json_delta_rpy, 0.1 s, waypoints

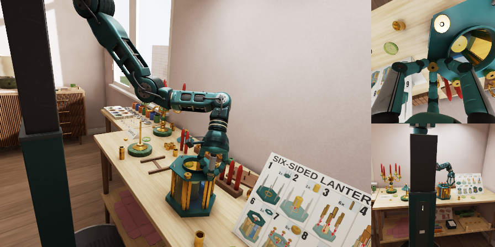R 335 -418 173, 1 0 -100, 74 68 0, 19, tips 0 -18 152, 15 9 151, -15 9 151. Base. Camera -101 -814 544, 58 75 -33, 81 -58 9

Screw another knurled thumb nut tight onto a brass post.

{"arm": {"position": {"x": -0.2, "y": 0.1, "z": 1.5}, "rotation": {"roll": 0.6, "pitch": -0.4, "yaw": -28.5}, "grip": 0.03, "thumb": {"thumb_x": 0.0, "thumb_y": 15.3, "thumb_z": -7.0}, "index": {"index_x": -15.6, "index_y": -8.8, "index_z": -9.0}, "middle": {"middle_x": 16.8, "middle_y": -9.9, "middle_z": -9.9}}, "base": {"forward": -0.1, "left": 0.0, "turn_left": 0.0}}
